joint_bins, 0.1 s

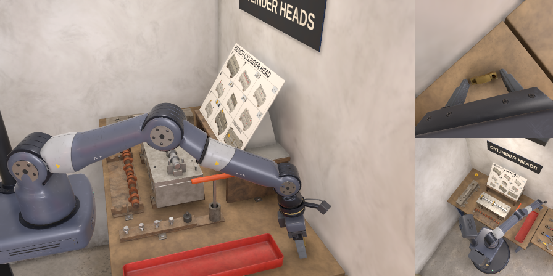R joints 19 78 32 -1 54 4, 736 -234 -4, 25 -10 -96, -38 -92 0, 73. Torso joints 545. Base. Camera 284 -941 793, 22 84 -49, 97 -26 -1

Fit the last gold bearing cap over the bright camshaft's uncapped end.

128 128 128 128 128 128 169 128 128 128 128
